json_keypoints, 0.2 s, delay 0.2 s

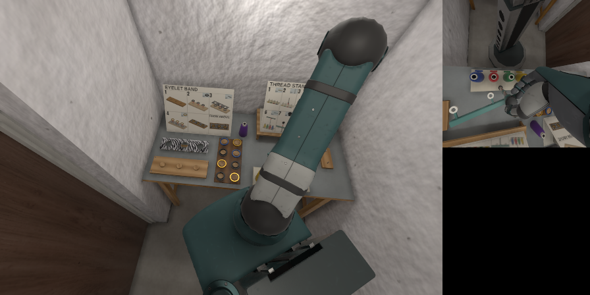R 269 -362 309, 18 -58 -80, -23 76 -60, 27, tips 15 26 124, 21 68 125, 4 68 126. Base. Camera 0 143 1073, 46 -23 -86, -44 -90 0
{"arm": {"points": [247.8, -292.2, 405.1, 274.5, -379.6, 323.8, 263.5, -343.5, 295.2], "thumb": [14.6, 25.6, 124.3], "index": [21.4, 68.2, 125.4], "middle": [3.7, 67.7, 125.7]}, "base": [0.0, 0.0, 0.000]}

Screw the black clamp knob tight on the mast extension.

{"arm": {"points": [246.8, -292.9, 405.7, 274.7, -377.6, 322.7, 264.5, -346.2, 297.6], "thumb": [14.6, 30.6, 124.3], "index": [21.4, 63.2, 125.4], "middle": [3.7, 61.7, 125.7]}}
